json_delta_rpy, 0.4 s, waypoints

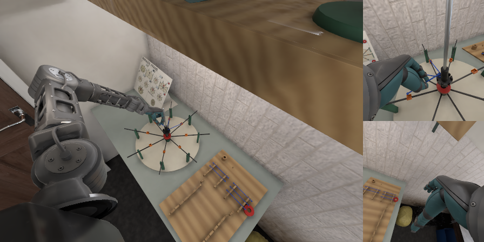R 362 -49 1300, 0 0 -100, 100 0 0, 96, tips 15 -12 123, 21 106 124, 4 106 125, -13 107 122. L 296 645 916, 11 -35 -93, -95 -30 0, 1, tips 15 -38 124, 24 -54 126, 6 -54 125, -10 -41 60. Base. Camera 190 70 1641, 25 58 -78, 92 -40 0

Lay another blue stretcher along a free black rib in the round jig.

{"right": {"position": {"x": 0.2, "y": 0.0, "z": 0.4}}, "left": {"position": {"x": -2.3, "y": -0.1, "z": -2.0}, "rotation": {"roll": 0.1, "pitch": 0.1, "yaw": -0.1}, "grip": 0.00, "thumb": {"thumb_x": 0.3, "thumb_y": -4.2, "thumb_z": -1.1}, "index": {"index_x": -0.2, "index_y": 1.8, "index_z": -0.3}, "middle": {"middle_x": 0.3, "middle_y": 1.8, "middle_z": -0.6}, "ring": {"ring_x": 0.0, "ring_y": 0.0, "ring_z": -0.1}}}
